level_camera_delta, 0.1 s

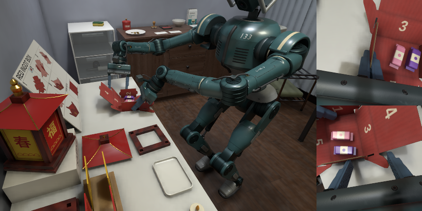R -192 488 882, -4 85 -52, -97 -15 -18, 73. L -100 517 760, -64 75 -13, -19 1 98, 1. Base. Camera 534, 1 55 83, 100 -2 0

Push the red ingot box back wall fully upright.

R510495501499500505499 L500504501501500500499 B500500500
